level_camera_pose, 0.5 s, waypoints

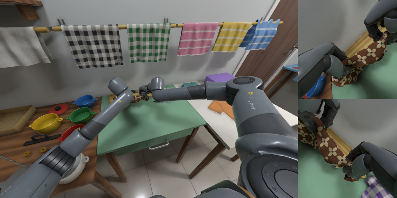R -42 474 580, -13 99 10, -50 -15 85, 2, tips 17 40 122, 25 60 125, 6 57 124, -14 43 57. L -172 445 533, -10 99 11, 19 13 -97, 0, tips 17 -43 122, 24 -57 125, 6 -55 124, -14 -43 57. Base. Head -17 40. Camera 1319, 0 64 77, 100 0 0
R489619395487599510450485585002t500500500i500500500m500500500r500500500 L457611383490599511519513403000t500500500i500500500m500500500r500500500 B500500500 E500500

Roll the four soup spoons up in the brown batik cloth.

R489618395487598512450483585000t502516493i499490497m500491496 L457610383489599512519514403000t502485494i499511496m500507497
